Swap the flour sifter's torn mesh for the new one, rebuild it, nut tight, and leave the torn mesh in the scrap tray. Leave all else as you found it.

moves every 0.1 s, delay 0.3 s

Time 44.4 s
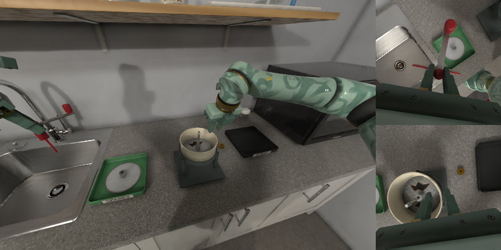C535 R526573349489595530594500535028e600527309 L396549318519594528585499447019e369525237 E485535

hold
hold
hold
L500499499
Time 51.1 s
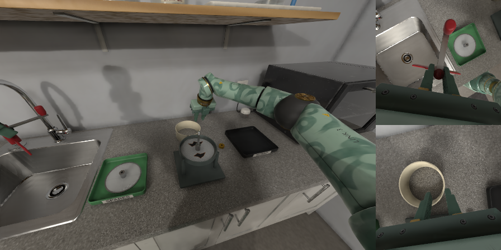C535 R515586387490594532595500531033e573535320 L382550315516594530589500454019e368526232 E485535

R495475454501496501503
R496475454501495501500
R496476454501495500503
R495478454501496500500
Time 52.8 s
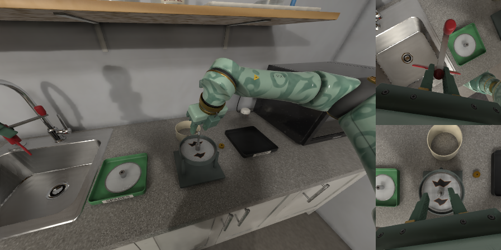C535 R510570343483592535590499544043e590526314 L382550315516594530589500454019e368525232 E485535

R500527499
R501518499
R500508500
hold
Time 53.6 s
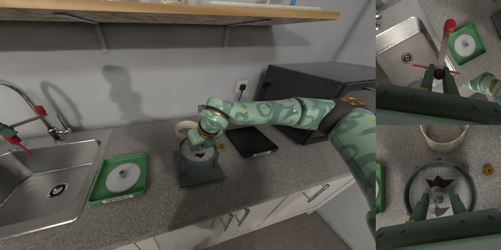C535 R510591343483592535590500544043e591537315 L382550315516594530589500454019e368525232 E485535

hold
hold
hold
R501488500
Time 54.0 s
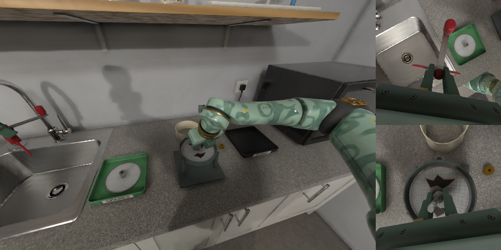C535 R510590343483592535590500544021e591537315 L382550315516594530589500454019e367526232 E485535

R501476499
R500465499
R500459499
R500455500
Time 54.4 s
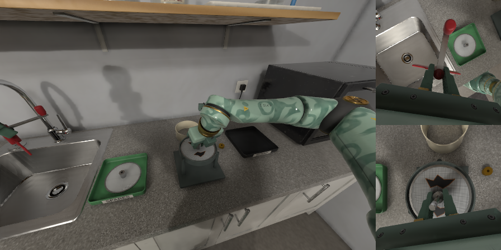C535 R510586343483592535590500544021e591534315 L382550315516594530589500454019e368525232 E485535

R501456500
R504461501
R509469504500501500500
R518483510500504500500
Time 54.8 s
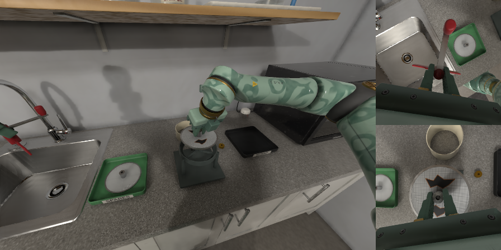C535 R510570343483592535590500544021e591527314 L382550315516594530589500454019e368525232 E485535

R527496515500506500500
R535507520500508500500
R541514523500510500500
R543520524500511500500
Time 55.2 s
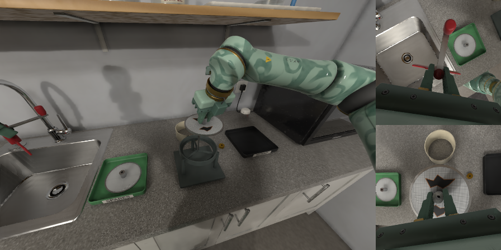C535 R517560347484592536592500540021e595522311 L382550315516594530589500454019e368526232 E485535

R543524524500510499500
R542527524501510499500
R541529523501511500500
R540530522500511500500
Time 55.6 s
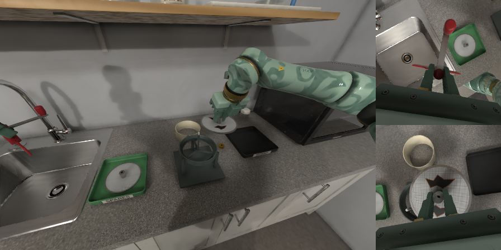C535 R532566356489592537596501528021e603526307 L382550315516594530589500454019e367525232 E485535

R541529522500511500500
R541529522500510500500
R540529522501510500500
R540529522501511500500
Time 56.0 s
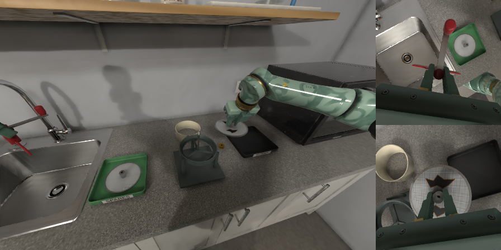C535 R552581367496592538599500510021e611534301 L382550315516594530589500454019e368526232 E485535

R540529522501511500500
R539529522500510500500
R537528521500509500500e499507501
R529522517501508500500
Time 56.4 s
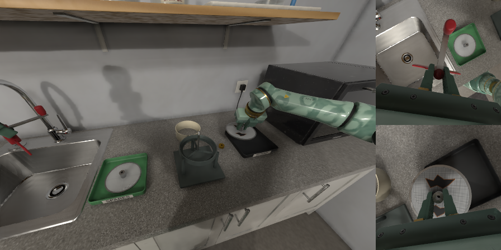C535 R570594377502592539600500495021e614540299 L382550315516594530589500454019e368526232 E485535

R520514511501506499500
R509506505
hold
R500499500
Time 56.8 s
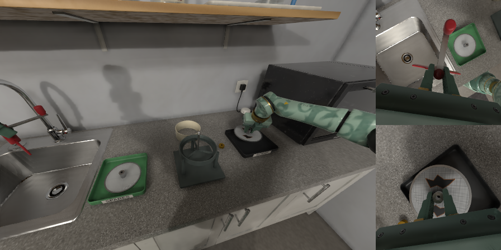C535 R583603384507592538599500483021e613543300 L382549315516594530589500454019e367525232 E485535

hold
R500500499
R502506496
R505513493
R505518493500500501500
R503520495
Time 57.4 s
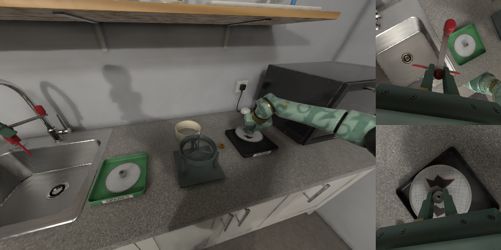C535 R583604384507592538599499483021e613543300 L382549315516594530589500454019e368525232 E485535

R501517498
R500512499
R500506500
hold
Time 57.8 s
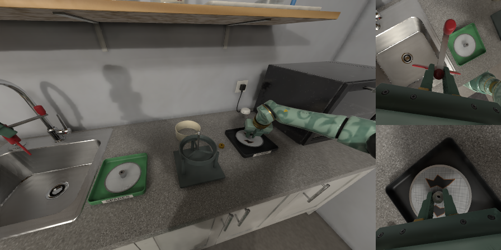C535 R585612382507592538599500483021e615546298 L382549315516594530589500454019e367525232 E485535

hold
hold
R500501499500500500522
hold
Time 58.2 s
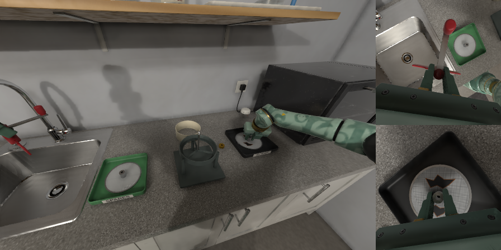C535 R585614382507592538599500483021e614547299 L382549315516594530589500454019e368525232 E485535

hold
hold
R501492500
R501482500
R498471499
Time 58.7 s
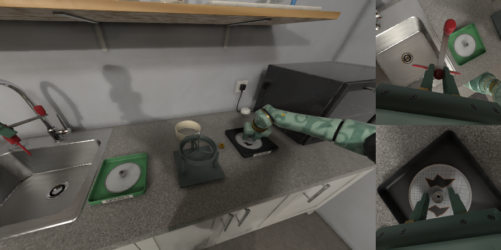C535 R585615382507592538599500483043e614547299 L382549315516594530589500454019e368525232 E485535

R494463497
R484464493500497500500
R470472489500493500500
R459480485500490500500
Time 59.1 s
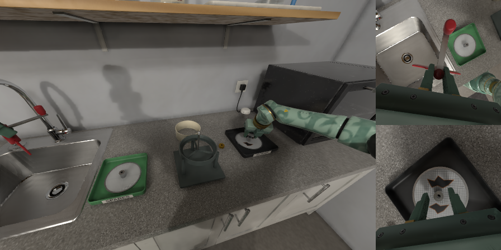C535 R585606382507592538599500483043e615543298 L382549315516594530589500454019e368525232 E485535

R452484483500489500500
R449484482500489500500e490491510
R448485481500489500500
R449485482500489500500
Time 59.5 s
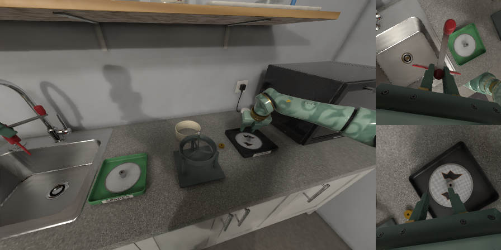C535 R573596378503592539600500492043e615540298 L382549315516594530589500454019e368525232 E485535

R449486482499488500500
R448486481499488500500
R448488481500489501500
R455491483500490501500
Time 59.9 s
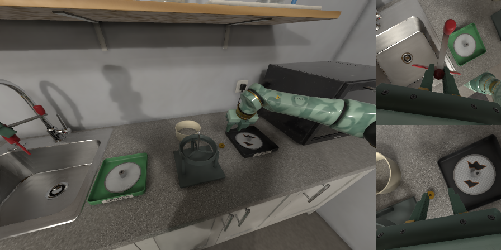C535 R549588369497592539599499510043e608536305 L382549315516594530589500454019e368525232 E485535

R465493487500492500500
R470495489500493500500
R467496488500493501500
R459497485500491501500
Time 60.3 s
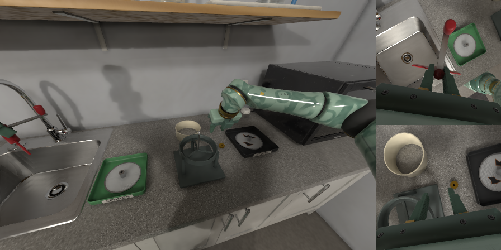C535 R529584362490592538597500525043e599534311 L382549315516594530589500454019e368525232 E485535

R452497482500489500500
R448498481500488500500e462495514
R447500481500489500500e462494512
R452501482500490500500e463498510
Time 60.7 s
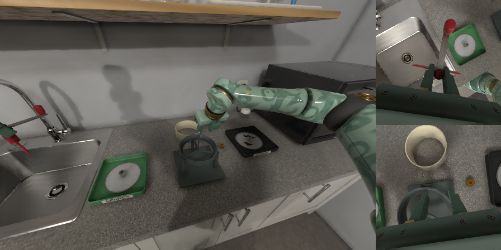C535 R515582357486592537594500535043e591533314 L382549315515594530589500454019e368525232 E485535

R459503484500491500500
R466503487500492501500
R470504489500493501500
R466507487500492501500
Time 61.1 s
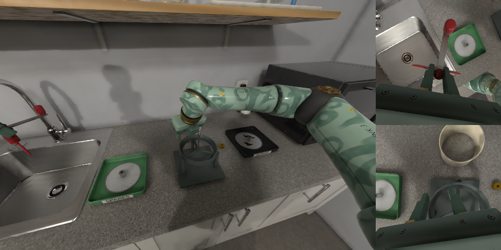C535 R491582349481592534586499551043e572532320 L382549315516594530589500454019e368525232 E485535

R458512484500490500500
R452516482500489500500
R450517482500489501500
R450518481500489501500
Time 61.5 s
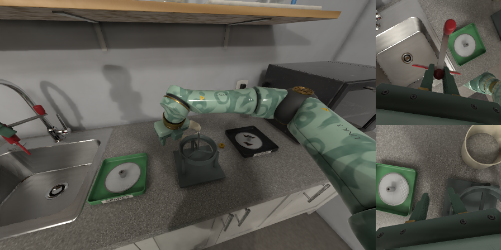C535 R479585344477592532581500559043e563533321 L382549315515594530589500454019e367525232 E485535

R450518481500489500500
R451519481500489500500
R451518482500490501500
R458515484501491501500
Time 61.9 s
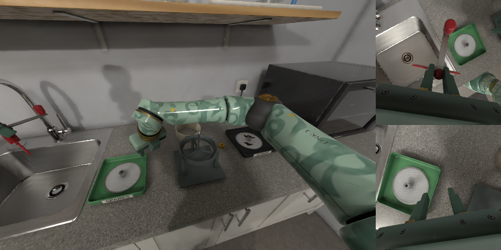C535 R455593335472592526568500573043e540539320 L382549315515594530589500454019e368525232 E485535

R469511488501493501500
R481507493500496501500
R492503497500498501500
R499500499
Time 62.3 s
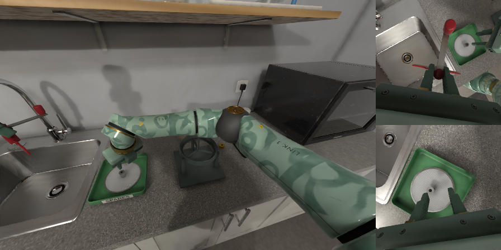C535 R438600329469592522558500581043e527543315 L382549315516594530589500454019e368525232 E485535

hold
hold
hold
R501507500
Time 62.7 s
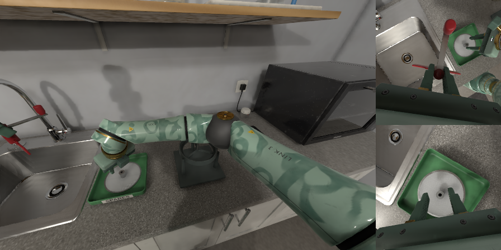C535 R433602327467592521555500583043e523545313 L382549315516594530589500454019e368525232 E485535

R501516499
R501522499
R500524499
R500519500
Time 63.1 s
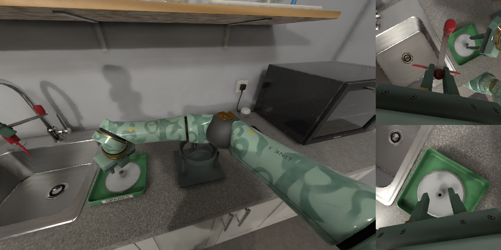C535 R433603327467592521555500583043e523546313 L382549315516594530589500454019e368525232 E485535

R500513499
R501506500
hold
hold
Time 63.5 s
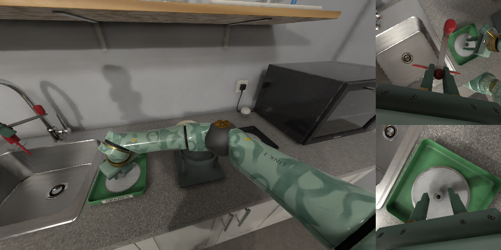C535 R433612327467592521555500583043e522551312 L382549315516594530589500454019e368525232 E485535

R500499500500500500460
R500499500500500500460
R500499499500500500469
hold
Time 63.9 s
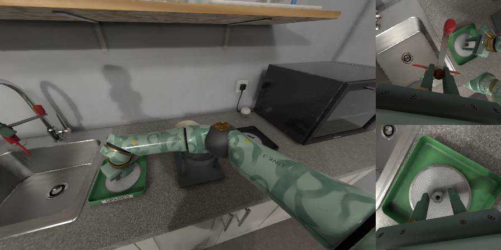C535 R433614327467592521555500583043e522552312 L382549315516594530589500454019e368525232 E485535

hold
hold
R501489500
R502477500
R506466501
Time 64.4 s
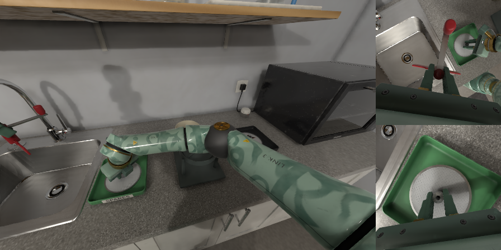C535 R433614327467592521555500583021e522552312 L382549315516594530589500454019e368525232 E485535

R512460501
R521458503500503500500
R530460505500507500500
R538464507501509500500
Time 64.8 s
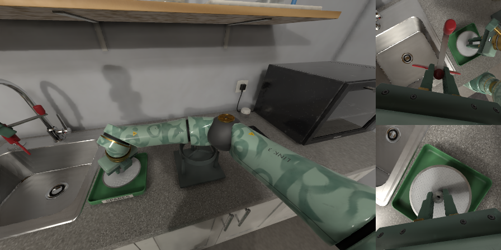C535 R435601328467592522555500583021e526544314 L382549315516594530589500454019e368525232 E485535

R543468509501510500500
R546471509500510500500
R547472509500510500500
R547472509500509500500
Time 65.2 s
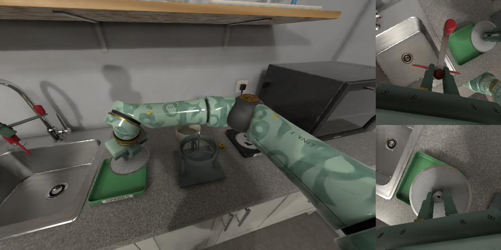C535 R450586331469591527565500576021e539534319 L382549315516594530589500454019e368525232 E485535

R547472509500509500500
R547472509500510500500
R548472509500510500500
R549474510500510500500
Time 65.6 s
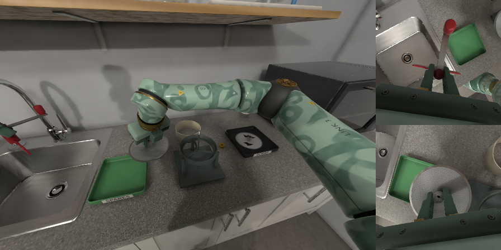C535 R467575334472591530573500568021e553528321 L382549315516594530589500454019e368525232 E485535

R550478510501510500500
R551482510501510500500
R550487509500509500500
R543494508500508500500
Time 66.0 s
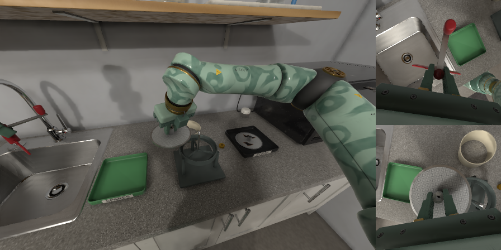C535 R490563339476590535583500556021e575520318 L382549315516594530589500454019e368525232 E485535

R533502506500507500500
R519510504
R508515502
R503510501
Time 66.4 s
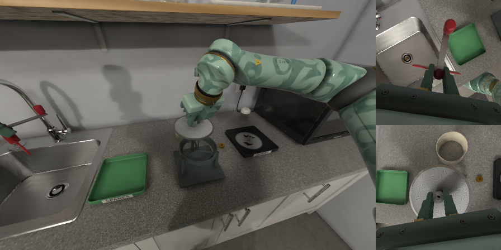C535 R508560342480590538589501545021e590520313 L382549315516594530589500454019e367525232 E485535

hold
R500500499
hold
R500500499
